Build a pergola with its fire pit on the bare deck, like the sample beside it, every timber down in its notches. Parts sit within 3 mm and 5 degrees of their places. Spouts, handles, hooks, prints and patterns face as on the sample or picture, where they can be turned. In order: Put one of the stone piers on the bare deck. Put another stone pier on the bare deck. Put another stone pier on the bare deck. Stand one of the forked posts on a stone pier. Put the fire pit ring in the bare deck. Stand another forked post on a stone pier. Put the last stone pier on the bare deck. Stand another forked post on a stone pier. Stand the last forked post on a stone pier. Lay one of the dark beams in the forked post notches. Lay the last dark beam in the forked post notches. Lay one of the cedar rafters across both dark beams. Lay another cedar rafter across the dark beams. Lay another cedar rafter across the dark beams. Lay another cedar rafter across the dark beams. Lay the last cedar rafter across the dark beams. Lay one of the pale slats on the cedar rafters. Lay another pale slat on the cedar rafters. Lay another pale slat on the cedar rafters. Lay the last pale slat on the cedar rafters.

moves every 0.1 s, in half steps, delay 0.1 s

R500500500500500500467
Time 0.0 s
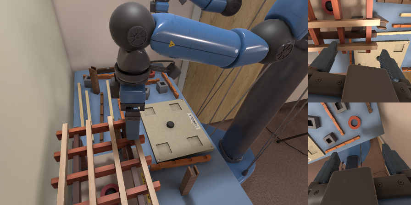C542 R508578456500600500492500600094e583544466 L490585326500600500492500600094e566537349

R505502509500502500500
R511506520500504500500
R517508528500504500500
R518508531500506500500
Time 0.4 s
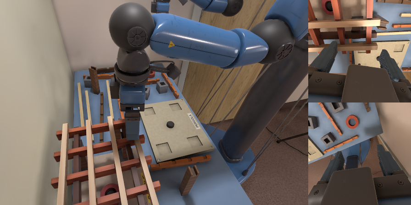C542 R509579458500600500494500600067e584544467 L490586326500600500492500600094e566537349

R514508523
hold
hold
hold
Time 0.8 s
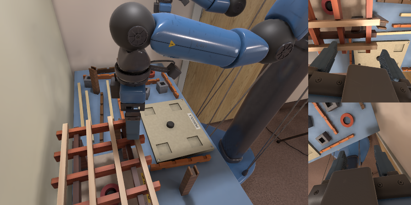C542 R512580462500600500496500600061e588545467 L490585326500600500492500600094e566537349

hold
L510496517500504500467
L524494536500510500500
L536494555500516500500
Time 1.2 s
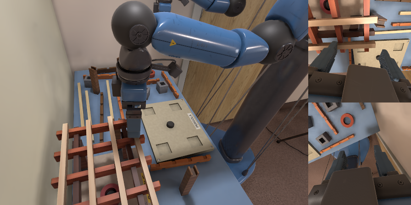C542 R511580462500600500496500600061e588545467 L491585328500600500494500600094e566538350

L545492570500520500500
L550490579500524500500
L551490581500524500500
L551490583501524498500
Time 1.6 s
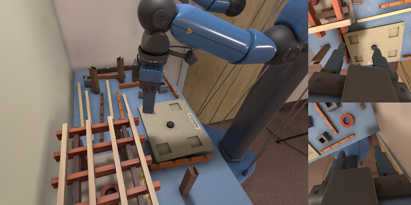C542 R511580462500600500496500600061e588545467 L500583342500600500508500600061e577542356

L551490581501524498500
L553490582503524499500
L551492581502524501500
L549492580500524500500
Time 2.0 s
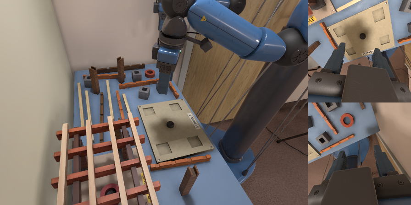C542 R511580462500600500496500600061e588545467 L513581362500600500528500596061e589544360

L547492575501522498500
L538492561503516499500
L526494543503512499500
L513498522
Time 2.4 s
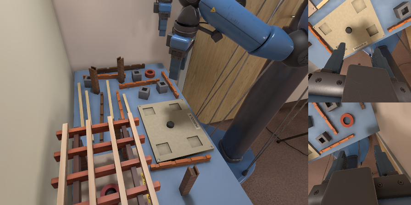C542 R512580462500600500496500600061e588545467 L522579377500600500542500591061e597545361

L504500506500502500500
L500500500
hold
hold
B504501504
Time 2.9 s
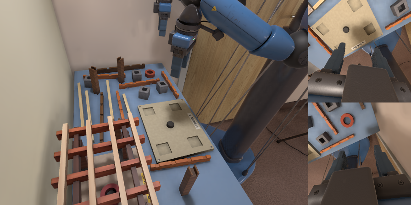C542 R511580462500600500496500600061e588545467 L523579378500600500544500590061e598545361

B511503510
R498500499 B518506518
B525508524
B530509529
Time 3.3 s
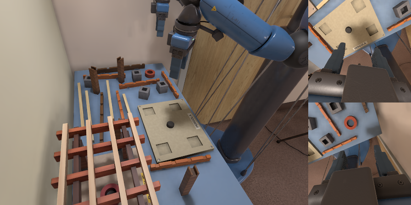C542 R507580458500600500493500600061e582545465 L521579374499600500541501591061e595545359

B533510532
B534511533
B534511533
B531510531
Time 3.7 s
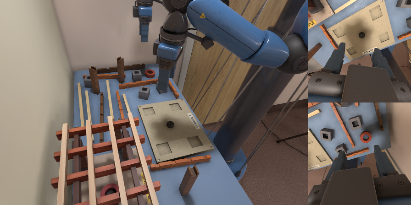C542 R489580441500600500484500599061e564545456 L511579359500600500532500595061e587545351

B527508527
B522506522
B516505516
B509503509
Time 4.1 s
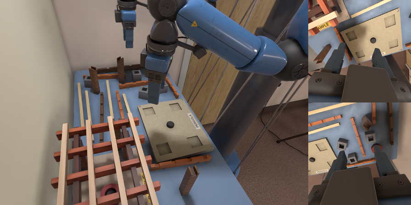C542 R475580425500600500475500597061e549545446 L504579345500600500524500597061e580545344

hold
hold
hold
hold
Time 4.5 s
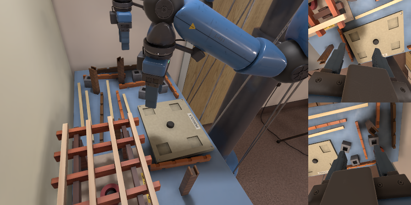C542 R473580422500600500474500597061e546545444 L503579343500600500523500597061e579545343

hold
hold
R513496510 L476498505
R531492524 L455494516
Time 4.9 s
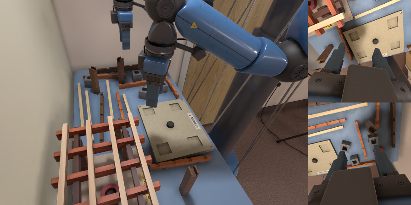C542 R473580422500600500474500597061e546545444 L503579343500600500523500597061e580545343

R552494543 L431494526
R560498559 L413496534
R541500575 L403496536
R509500584 L397498536
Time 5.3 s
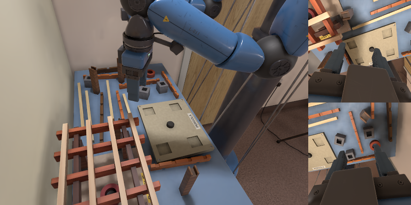C542 R481579429500600500474500597061e557544447 L491578347500600500523500597061e565543344

R471502577 L395500535
R445506566 L398500539
R446510549 L403498547
R464512531 L416498559
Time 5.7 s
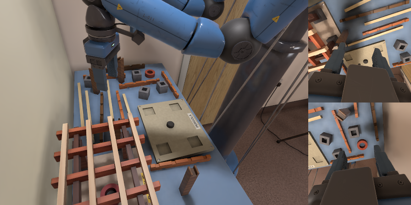C542 R479579447500600499474501597061e555545445 L466578357500600500523500597061e544536347

R483508515 L450498577
L489498592
L530498592
L561498583
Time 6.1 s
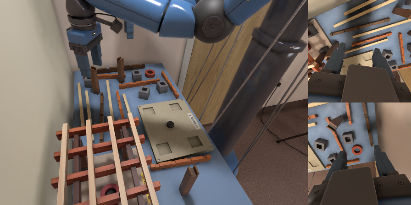C542 R474582452500600500474500597061e551545445 L454578373500600500523500597061e532529355

L579502571
L586506565
L586518560
L583530557
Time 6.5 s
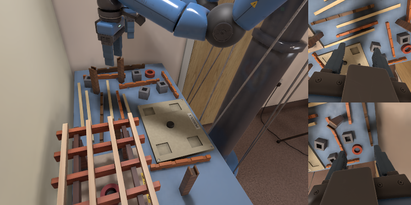C542 R474581452500600500474500597061e551545445 L471578390499600500523501597061e543534359

L575548554
L569564549
L556580538
L543590528
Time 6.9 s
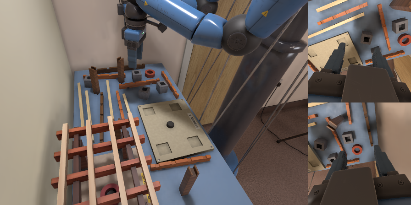C542 R474581452500600500474500597061e551545445 L487589402500600499523501597061e555539360

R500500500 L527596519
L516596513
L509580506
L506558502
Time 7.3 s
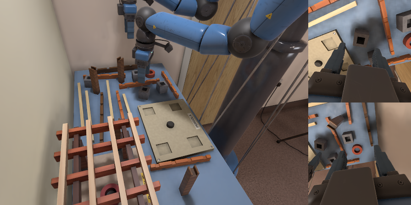C542 R474581451500600500474500597061e551545445 L494610406500600499523501597061e558540360

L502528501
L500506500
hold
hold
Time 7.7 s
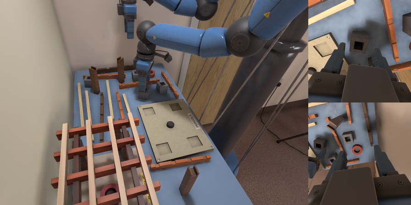C542 R474581452500600500474500597061e551545445 L495618407500600500523500597061e557540361

hold
L494490493
L487482484
L476486469501498498500
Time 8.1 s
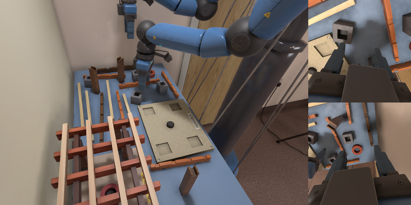C542 R474581452500600500474500597061e551545445 L494617406500600500523500597061e558540360

L467498459
L473510465
L483516478
L493512491
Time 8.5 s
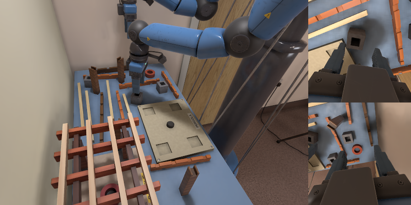C542 R474581451500600500474500597061e551545445 L489616399501600500522499598061e555539359

hold
hold
hold
hold
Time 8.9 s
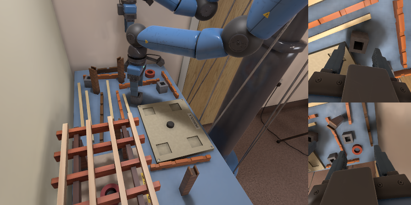C542 R474581452500600500474500597061e551545445 L488618398501600500522500598061e554539359

hold
hold
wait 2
L501516498
L500534496
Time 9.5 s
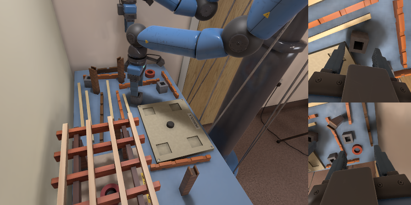C542 R474581452500600500474500597061e551545445 L488618398501600500522500598061e554539359

L499540497
L500538500501500503471
L500528500
L500514500
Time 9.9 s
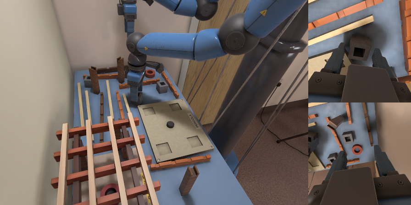C542 R474581452500600500474500597061e551545445 L487625397500600500522500598061e552538360

L500504500
hold
hold
hold
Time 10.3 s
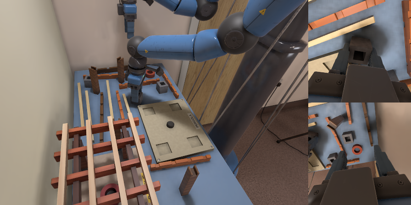C542 R474581452500600500474500597061e551545445 L487628397499600501522500598043e552538360

hold
R512498486 L503480499501498498500
R525502471 L507460494
R534530460 L524444477500494500500
R538560455 L544440460499488502500
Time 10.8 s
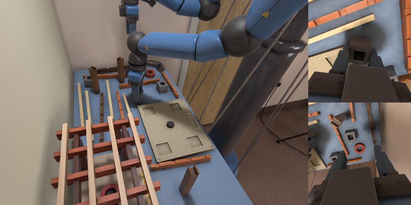C542 R477582447500600500474500597061e554545445 L489622396500600501521499598043e554539359

R532586463 L562450443500484500500
R521598476 L572466434500484500500
R512604487 L575480431500482500500
R505598493 L576488429498478499500
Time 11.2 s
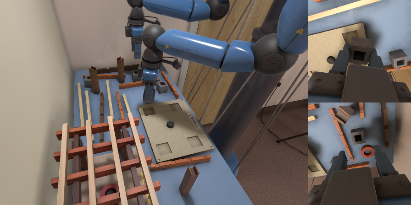C542 R483599441500600500474500597061e562544446 L501613385499600501511499599043e571544348

R503578497 L576494429498476499500
R501552498 L576498429500476500500
R500526500 L578500430500476500500
L578504430498478499500
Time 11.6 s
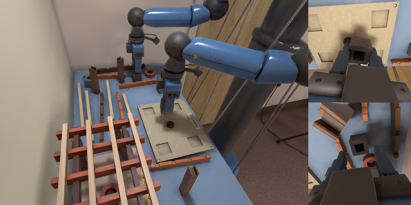C542 R484618440501600500474500597061e562544446 L519611367499600501491499600043e591544339

L578508430498480499500
L575512431500482500500
L572524434499484502500
L564534442497486501500
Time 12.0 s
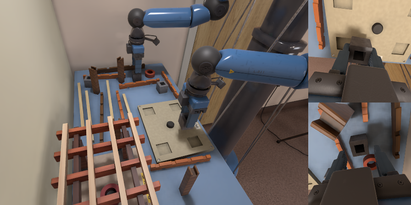C542 R484618440500600500474500597061e562544446 L536613352499600501476499597043e611540336

L541540463498490499500
L520540482
R500500500 L507524492500498500500
hold
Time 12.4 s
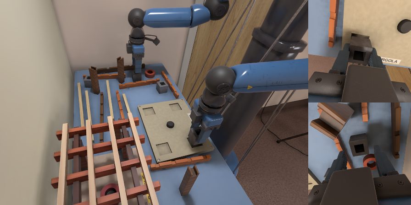C542 R484618440500600500474500597061e562544446 L544622345499600500470499595043e620537340

L500500500
hold
hold
hold
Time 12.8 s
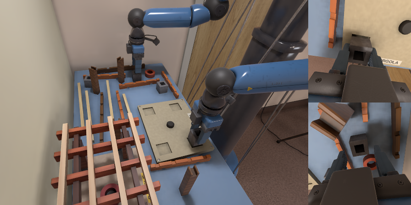C542 R484618440500600500474500597061e562544446 L544622345499600500470499595043e620536341

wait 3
R502498501 L500500500
L498504499
L496508499
L498508499
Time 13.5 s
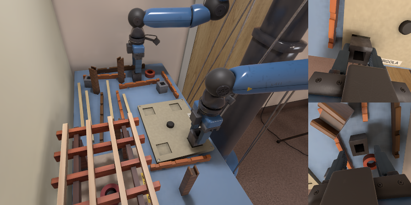C542 R484618440500600500474500597061e562544446 L544622345499600500470499595043e620537341

L498506499
L500506500
R500500500 L500506500
L500506500
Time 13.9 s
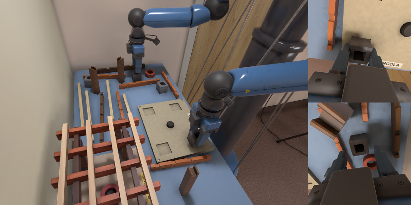C542 R484618440500600500474500597061e562544446 L544625344499600500470499595043e619537341

L500506500
hold
hold
R500516500
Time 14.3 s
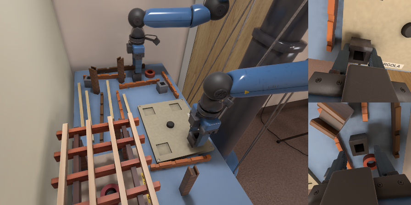C542 R484618440500600500474500597061e562544446 L544625344499600500470500595043e618537341

R500534500500502500500
R498540499
R498538499500500500471 L500502500500500500513
R500528500
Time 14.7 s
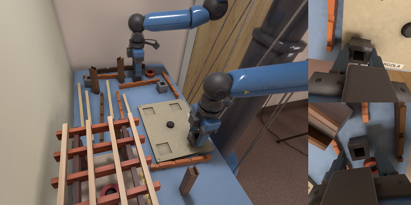C542 R484624440500600500475500597061e561544446 L544625344499600500470500595043e618537341

R502516501
hold
hold
hold
